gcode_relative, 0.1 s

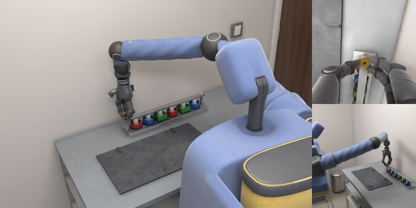R 896 130 908, 0 1 -100, 98 19 0, 20, tips 0 -23 177, 15 22 178, -15 19 178. Base. Camera -563 486 1822, 82 -29 -50, -36 -93 -6

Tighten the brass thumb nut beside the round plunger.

G91 G1 X0.1 Y-0.2 Z0.4 A0.0 B0.0 C10.2 S29.9
M100 (thumb) 0.0 -3.7 0.0
M100 (index) 0.0 3.7 0.2
M100 (middle) 0.0 3.8 -0.1
